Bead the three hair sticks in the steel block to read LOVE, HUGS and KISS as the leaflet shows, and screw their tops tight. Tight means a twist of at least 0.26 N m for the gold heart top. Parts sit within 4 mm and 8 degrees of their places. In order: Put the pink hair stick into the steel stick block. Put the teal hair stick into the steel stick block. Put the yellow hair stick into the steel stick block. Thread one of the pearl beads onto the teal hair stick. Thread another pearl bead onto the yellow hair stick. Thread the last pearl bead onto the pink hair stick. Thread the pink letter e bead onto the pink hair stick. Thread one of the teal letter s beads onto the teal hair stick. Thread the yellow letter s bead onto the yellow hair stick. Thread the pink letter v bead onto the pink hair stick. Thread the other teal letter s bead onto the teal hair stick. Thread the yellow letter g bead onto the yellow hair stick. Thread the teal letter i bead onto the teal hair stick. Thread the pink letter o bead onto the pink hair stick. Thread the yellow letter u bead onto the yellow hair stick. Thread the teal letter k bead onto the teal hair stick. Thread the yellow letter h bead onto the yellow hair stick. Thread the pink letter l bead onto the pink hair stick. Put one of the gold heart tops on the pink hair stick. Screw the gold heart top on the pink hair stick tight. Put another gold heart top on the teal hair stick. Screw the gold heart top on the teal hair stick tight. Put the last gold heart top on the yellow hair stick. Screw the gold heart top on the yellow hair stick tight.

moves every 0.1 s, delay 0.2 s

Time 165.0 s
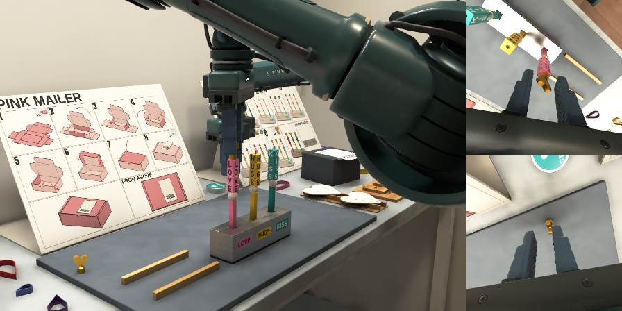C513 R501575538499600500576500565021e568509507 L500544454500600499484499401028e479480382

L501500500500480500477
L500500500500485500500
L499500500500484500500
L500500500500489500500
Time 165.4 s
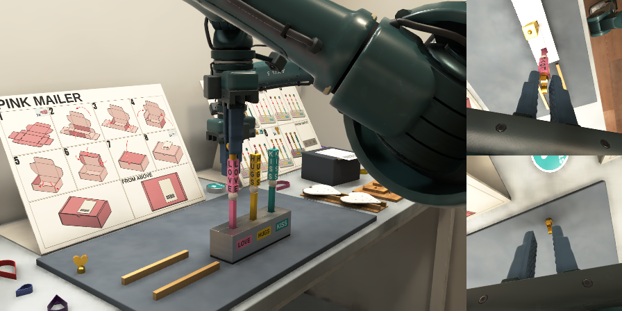C513 R501575538499600500576500565021e568509507 L500544454500600499532499405010e481476382

hold
hold
L500500500500524500500
L500500500500547500500e494509500
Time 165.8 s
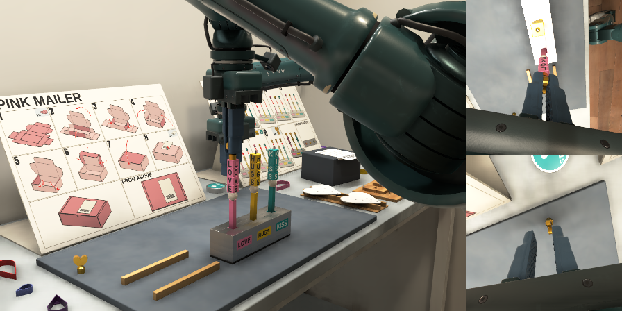C513 R501575538499600500576500565021e568509507 L500544454500600499544499410006e481475382

L500500500501553499500
L500500500501553499500e494511499
L500500500500554499500
L500500501500554499500
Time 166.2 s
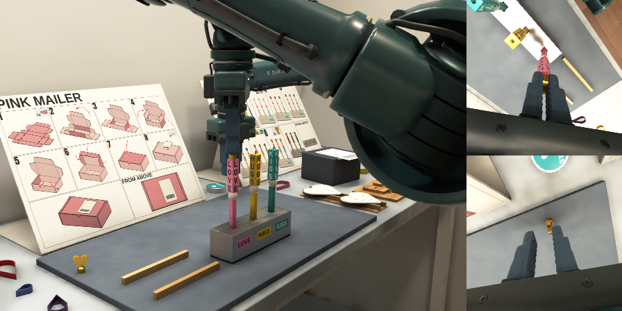C513 R501575538499600500576500565021e568509507 L500544453500600499480499402006e479479382

L500500500501554499500e495511500
L500500500501554499500
L500500500501555500500e497508501
L500500501501555499500
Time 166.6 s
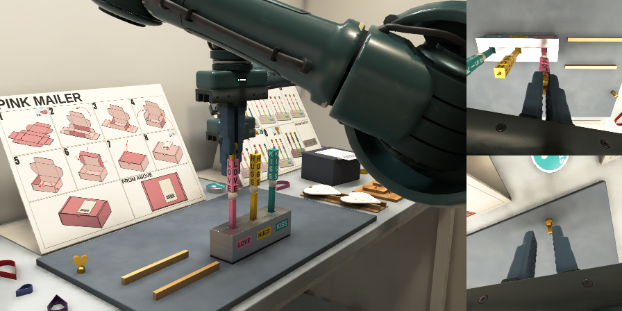C513 R501575538499600500576500565021e568509507 L500544453500600499414499448006e477484382

L500500500500554499500
L500500500501554500500e498507501
L500500500501555500500
L500500501500553500500
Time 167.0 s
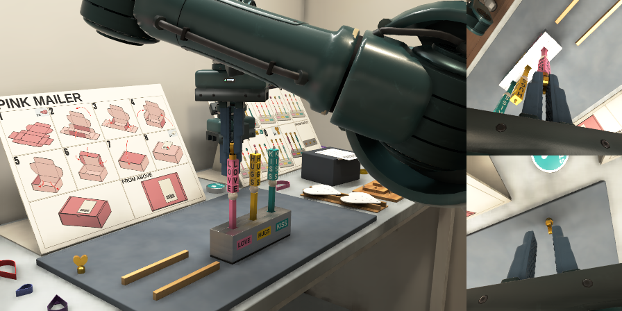C513 R501575538499600500576500565021e568509507 L500544453500600499404500528006e475489383

L500500501500544500500e498506501
L500500500500534500500
L500500500500520500500
hold
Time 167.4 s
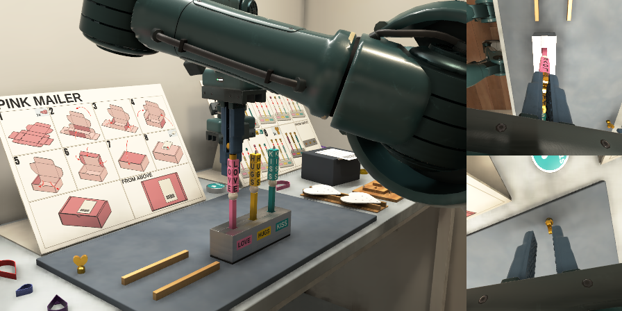C513 R501575538499600500576500565021e568509507 L500544453499600499446501584006e474492383

hold
R504510500 L500500500500489500500
R508520501 L500500500500478500500
R507521501 L500500501500476500500
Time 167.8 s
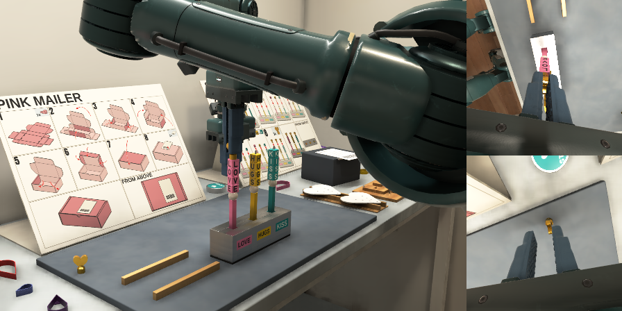C513 R501575538499600500576501565021e568509507 L500544453499600499453501588006e474492383

R502516500 L500500501500478500500e502494499
R500511500 L500500500500485500500
R500507500 L500499500500492500500
L500499500500496500500
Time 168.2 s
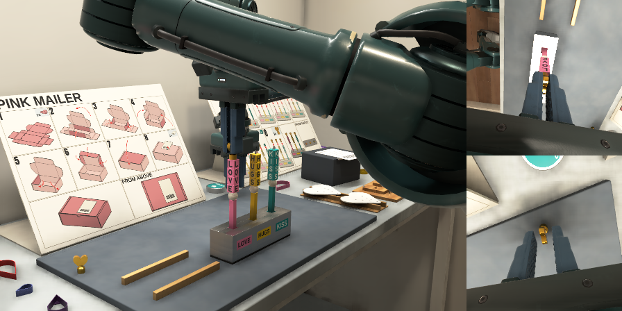C513 R503583538500600500576500565021e570513509 L500544454500600499426500568006e474491383

R500501500
hold
R500500500500500499479 L500500500500500500519
hold
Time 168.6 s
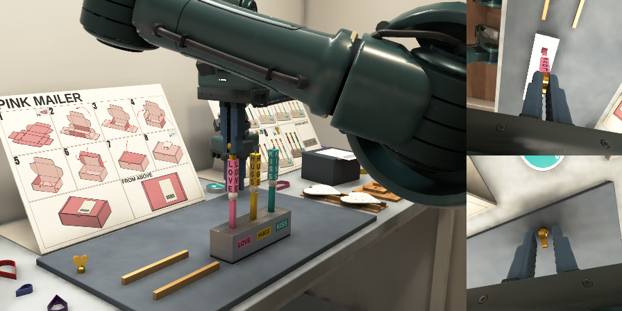C513 R503585538499600500576500565021e570514509 L500544453500600499423500564006e475490383

R500500500500500500500
hold
hold
hold
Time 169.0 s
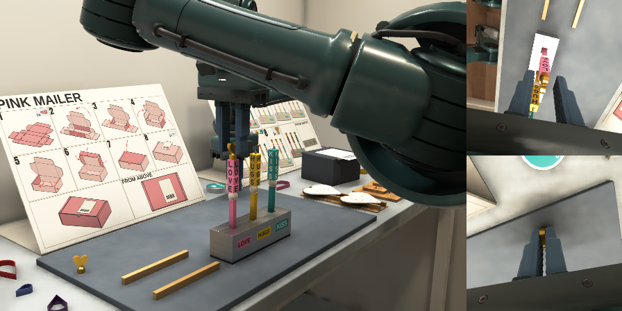C513 R503585538500600500576500565005e570514508 L500544454500600499423500564025e475490383

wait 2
R501485494 L490497488
R503470487500499500500e513473508 L479495476501501500500
R506462477500498500500e517465509 L468500472501504500500
R508463469e518465507 L462508474500507500496
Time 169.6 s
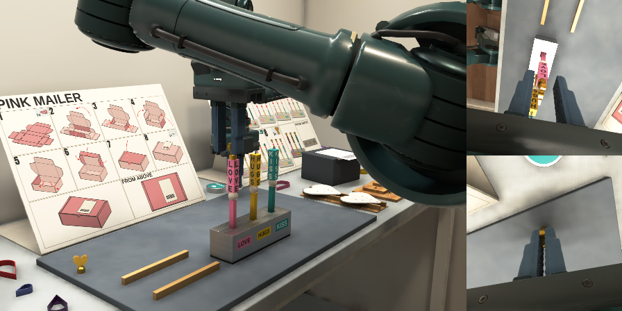C513 R503580537500600500576500565005e571512509 L497543450500600499423500564025e474491381

R509464464499498500500 L459517481500510500500
R510464462499497499500 L458523489501513501500
R510464462499497499500 L459527493501514501500
R510465462499497499500 L459529495500514501500e497514492
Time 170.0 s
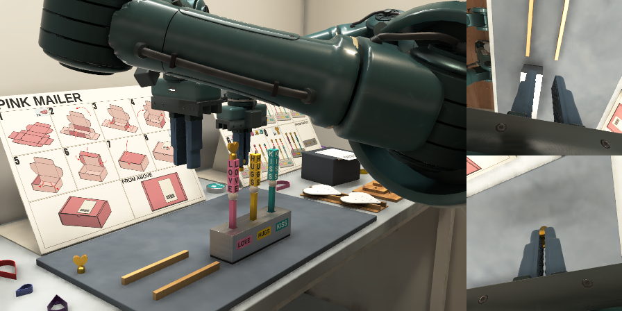C513 R507564522499600501573500568005e579496513 L480548440500600500432500573021e470495366

R509465461500497500500 L459530496500514501500e498511496
R509465461500497500500 L459529496501515501500
R509466460499497499500 L459529496501515500500
R510469459499498499500 L459529496500514500500
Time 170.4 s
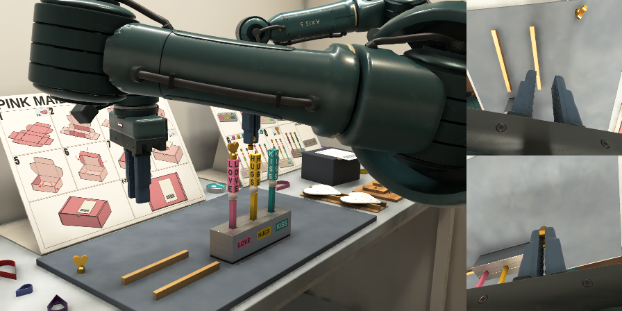C513 R511548505499600501570500571005e585485512 L462561437499600500450500586021e469502362

R511477456499497500500 L462528497500514501500
R512485453499497500500 L467524497501513501500
R510496458500498499500 L480514498501507501500
R508504466500498499500
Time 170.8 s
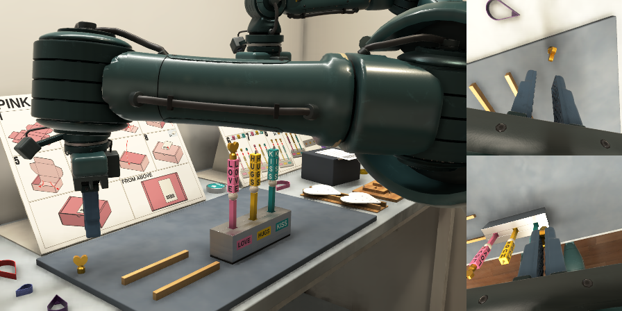C513 R516536486499600500567500574005e587476508 L445574435500600500470500595021e468509364

R505505481
hold
L500500501500500500500
hold
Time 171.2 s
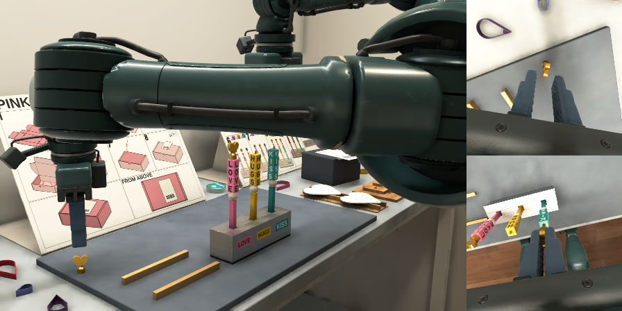C513 R519537474500600500565500576005e586473506 L441576435499600501474499596021e468511364

R500501500
R501506499
R502511498e500500500
R502510498
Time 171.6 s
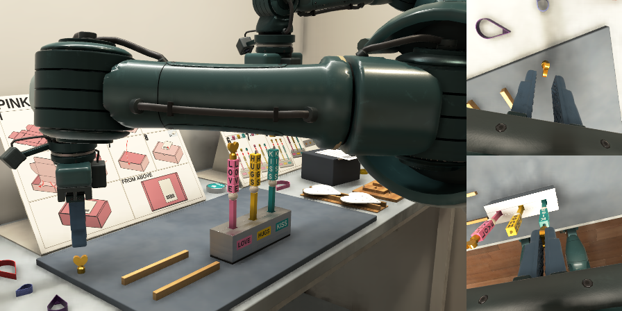C513 R519537474500600500565500576005e586473506 L441576435499600501474499596021e468511364

R501506499
R500504500
R500504500
R500504500
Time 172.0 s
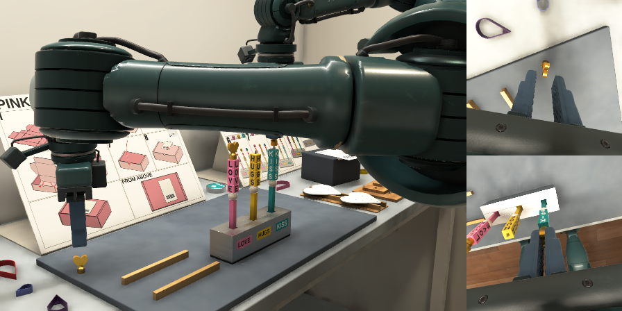C513 R519541474500600500565500576005e585474506 L441576435499600501474499596021e468511365

R500503500
hold
hold
R500503501
R499503502499504500500
